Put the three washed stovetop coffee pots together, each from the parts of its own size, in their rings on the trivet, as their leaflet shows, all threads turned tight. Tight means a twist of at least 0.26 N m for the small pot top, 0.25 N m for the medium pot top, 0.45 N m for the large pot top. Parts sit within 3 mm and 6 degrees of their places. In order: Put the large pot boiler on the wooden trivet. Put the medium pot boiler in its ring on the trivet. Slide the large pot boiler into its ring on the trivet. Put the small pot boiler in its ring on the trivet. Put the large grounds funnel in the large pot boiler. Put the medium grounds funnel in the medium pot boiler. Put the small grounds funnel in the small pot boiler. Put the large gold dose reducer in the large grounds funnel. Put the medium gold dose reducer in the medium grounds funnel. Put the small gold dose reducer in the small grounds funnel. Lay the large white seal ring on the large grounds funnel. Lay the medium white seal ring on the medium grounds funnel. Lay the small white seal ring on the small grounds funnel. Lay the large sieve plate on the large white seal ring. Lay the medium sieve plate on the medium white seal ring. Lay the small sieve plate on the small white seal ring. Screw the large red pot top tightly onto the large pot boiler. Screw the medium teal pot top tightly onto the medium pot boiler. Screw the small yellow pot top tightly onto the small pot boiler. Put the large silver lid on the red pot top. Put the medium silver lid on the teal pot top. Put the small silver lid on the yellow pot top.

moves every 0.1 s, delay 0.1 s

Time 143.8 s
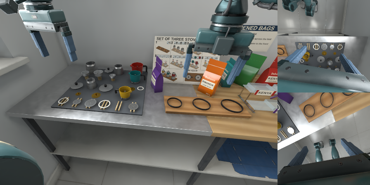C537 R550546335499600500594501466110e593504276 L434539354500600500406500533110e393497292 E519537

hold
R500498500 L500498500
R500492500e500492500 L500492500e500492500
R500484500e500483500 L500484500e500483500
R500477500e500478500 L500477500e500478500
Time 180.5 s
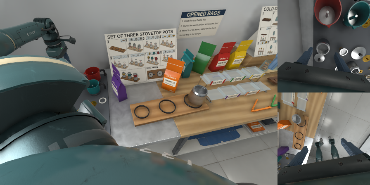C547 R589544305500600501570501429110e602501233 L397606398500600500508499400071e398541323 E545547

L498519502e503501505
L500510501e502501502
L500503500
hold
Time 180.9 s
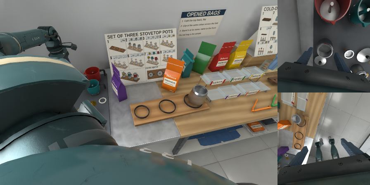C547 R589544305500600501570501429110e602502233 L396613399500600500508500400071e400541326 E545547

hold
L498505496
L496511494
L496513495
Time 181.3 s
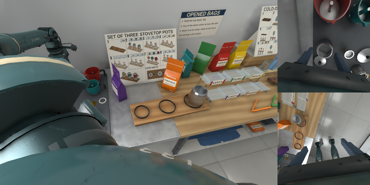C547 R589544305500600501570501429110e602501233 L395614398500600500508500400071e399541325 E545547

L499512498
L500510500
L500508501
L500504500
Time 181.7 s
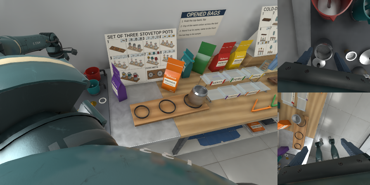C547 R589544305500600501570501429110e602501233 L394619397500600500508500400071e399541326 E545547

hold
hold
L500500500
L500500500500500500460
L500500500500500500460
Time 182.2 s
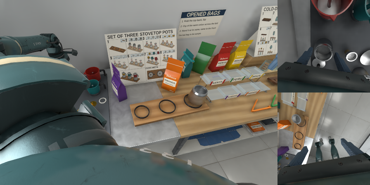C547 R589544305500600501570501429110e602501233 L394620397500600500508500400071e400541326 E545547

L500500500500500500460
L500500500500500500460
L500500500500500500490
L500500500500500500490
L500500500500500500490
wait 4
L500490499
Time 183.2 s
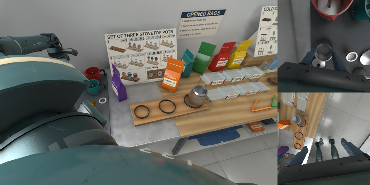C547 R589544305500600501570501429110e602501233 L394620397500600500508500400056e400541326 E545547

L502480497
L509470489
L516464479
L522466470e482499469
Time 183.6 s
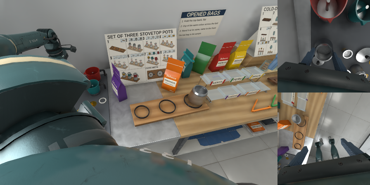C547 R589544305500600500570501429110e602501233 L397610394500600500508500400056e395540318 E545547

L528472464e483501467
L533479462e487501471
L536483461
L538486463
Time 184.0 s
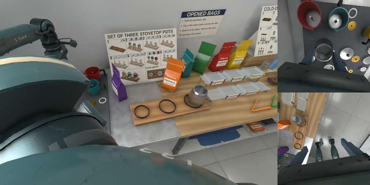C547 R589544305500600501570501429110e602501233 L409599379499600501508501400056e389540305 E545547

L540488463e495499483
L542490464e496500488
L544491466499500499500e498500494
L546493468e500500501
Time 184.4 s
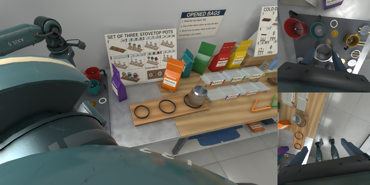C547 R589544305500600501570501429110e602502233 L424594365499600501508501400056e387539300 E545547

L548495471e502501508
L550496473e505501517
L551497476e507500525
L552498479499500499500e512500533
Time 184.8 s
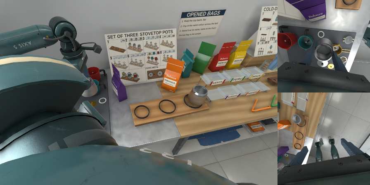C547 R589544305500600501570501429110e602501233 L443592353499600501508501400056e388540303 E545547

L553499481e518500540
L553500485499500499500
L554501488
L555502492
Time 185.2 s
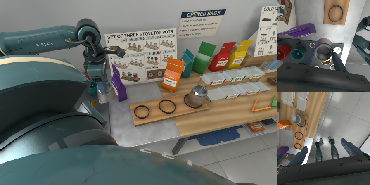C547 R589544305500600501570501429110e602501233 L466591345499600500508500400056e395539319 E545547

L555503495
L555505498
L555506500
L554507503
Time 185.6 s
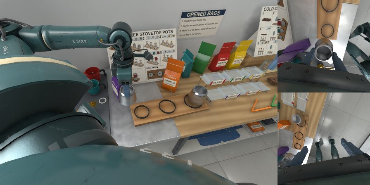C547 R589544305500600501570501429110e602501233 L489593343499600500508500400056e414539341 E545547

L553507506e553500528
L552509508
L552511511
L551515512
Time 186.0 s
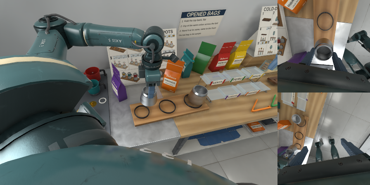C547 R589544305500600501570501429110e602501233 L515597346499600500508500400056e443541355 E545547

L548518514
L540521513
L531522511
L518520508
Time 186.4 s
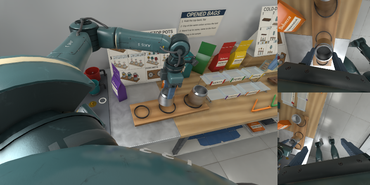C547 R589544305500600501570501429110e602501233 L532604350499600500508500400056e458544357 E545547

L508517505
L501510503
hold
L499499500
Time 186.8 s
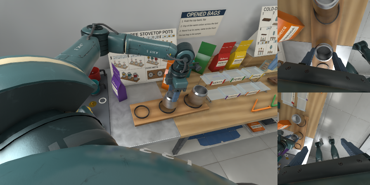C547 R589544305500600501570501429110e602501233 L537612352500600500508500400056e463547357 E545547

hold
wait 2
L500501501
L500503501
L500504501
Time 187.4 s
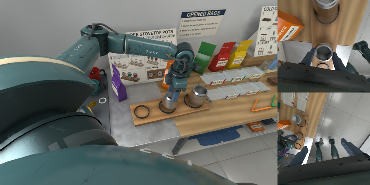C547 R589544305500600501570501429110e602501233 L537612352500600500508500400056e463547357 E545547

L501504501
L501505501
L500505501
L500505501
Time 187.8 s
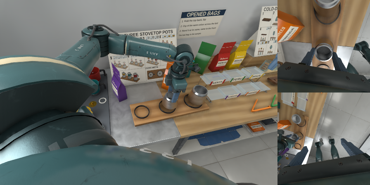C547 R589544305500600501570501429110e602501233 L537614353500600500508500400056e463548357 E545547

L500504500
L500504500
L500504500
L500505500
